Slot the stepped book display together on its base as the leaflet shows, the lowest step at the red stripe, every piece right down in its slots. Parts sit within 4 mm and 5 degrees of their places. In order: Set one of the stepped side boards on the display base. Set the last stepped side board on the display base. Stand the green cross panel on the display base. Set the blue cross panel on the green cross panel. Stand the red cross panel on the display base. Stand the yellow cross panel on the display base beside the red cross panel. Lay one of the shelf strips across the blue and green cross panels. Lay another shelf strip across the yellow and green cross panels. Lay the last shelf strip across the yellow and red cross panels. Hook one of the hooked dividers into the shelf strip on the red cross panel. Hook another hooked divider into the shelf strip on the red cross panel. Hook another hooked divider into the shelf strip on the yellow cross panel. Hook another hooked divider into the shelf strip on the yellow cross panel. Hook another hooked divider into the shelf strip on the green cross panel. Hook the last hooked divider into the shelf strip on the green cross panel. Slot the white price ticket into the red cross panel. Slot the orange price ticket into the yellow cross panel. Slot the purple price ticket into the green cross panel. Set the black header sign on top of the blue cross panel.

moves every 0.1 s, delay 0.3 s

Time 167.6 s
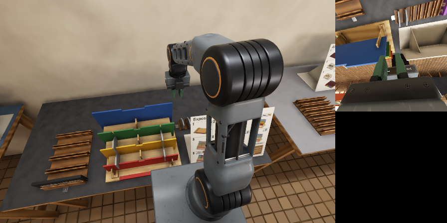C554 R517634369502599489599500516022e532544302

R520548514502500500500
R514551509502500500500
R508553506
R504552499
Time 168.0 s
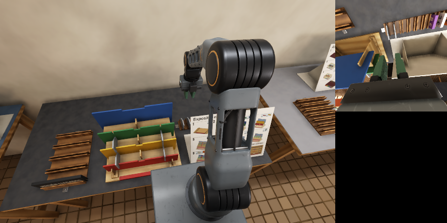C554 R531650377501600493599500516022e535551314

R503548490
R503544482
R503541476
R503535478
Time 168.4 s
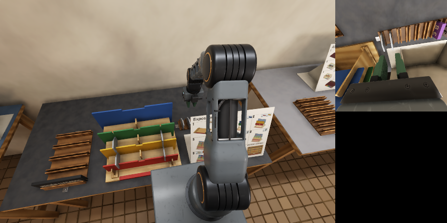C555 R534669378501600494599500516022e536558322

R502527486
R501518494
R500509498
hold
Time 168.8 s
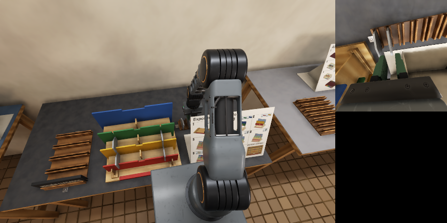C554 R536689369501600494599500516022e536566330

R500500500
hold
hold
R500510500
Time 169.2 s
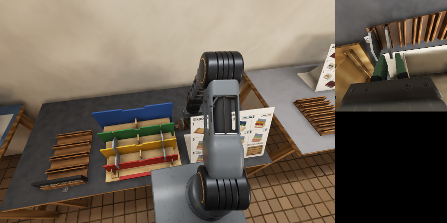C555 R536692368501600494599500516022e536567331

R500520500
R500522500
R500518500
R500511500
hold
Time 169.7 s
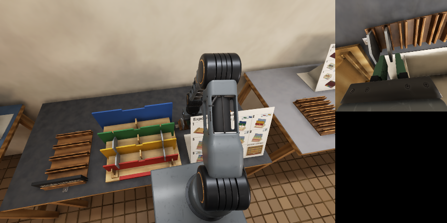C555 R536698368501600494599500516022e536572334

hold
R500499499501499500478
hold
R500500500500500500500
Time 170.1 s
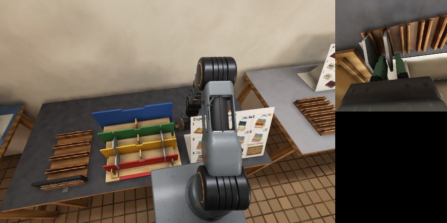C555 R536702368501600494599500516022e536574336

hold
hold
hold
R500498500
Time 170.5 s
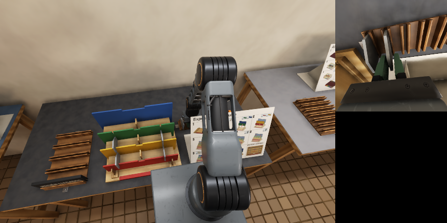C554 R536702368501600495599499517013e536574335

R500491500
R500481500
R500471503
R499463508
